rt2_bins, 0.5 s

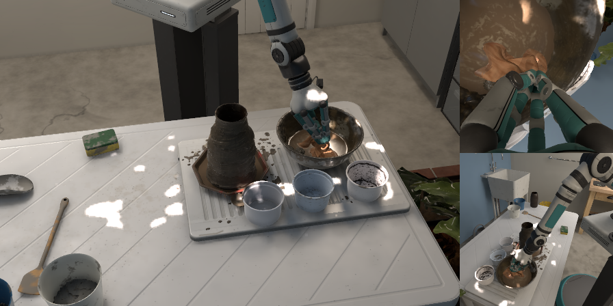R 150 643 95, 8 53 -84, 68 59 43, 3, tips 0 -10 149, 6 -3 150, 6 7 151, -4 8 151, -10 0 152. Camera 1215 1132 1051, -60 -45 -66, -59 81 -2

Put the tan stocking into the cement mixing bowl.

0 128 129 118 127 129 128 218 128 128 128 128 128 128 128 128 128 128 128 128 128 128 128
